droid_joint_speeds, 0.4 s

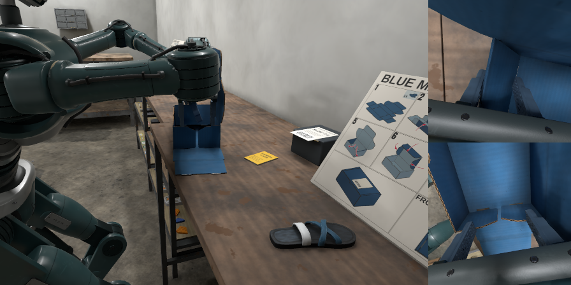R joints 95 21 -87 94 95 -95 -5, 449 -40 87, 0 -1 -100, 98 -20 0, 80. L joints 111 37 -117 106 83 -61 54, 519 144 47, 37 -6 -93, -27 -96 -5, 44. Torso joints 307. Base. Camera 181 -793 339, 37 85 -37, 92 -39 2

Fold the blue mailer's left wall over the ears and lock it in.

[0.00, 0.00, 0.00, 0.00, 0.00, 0.00, 0.00, 0.27, 0.04, 0.08, -0.14, 0.16, -0.40, 0.12, 0.22, 0.78, -0.002, 0.000, 0.000, 0.000]
